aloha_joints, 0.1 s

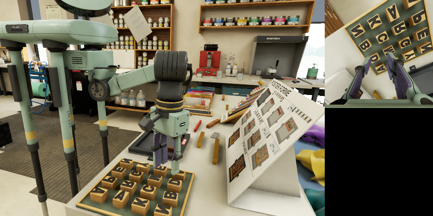R joints 1 110 91 78 70 94 39, 663 -382 79, -1 1 -100, -88 47 2, 41. Torso joints 618. Base. Camera 787 -818 365, -29 91 -29, 95 31 2
[0.012, 1.915, 1.581, 1.358, 1.223, 1.645, 0.686, 0.34, 0.618, 0.000, 0.000, 0.000]

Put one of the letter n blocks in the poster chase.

[0.202, 1.904, 1.655, 1.113, 1.236, 1.642, 0.434, 0.35, 0.618, 0.000, 0.000, 0.000]
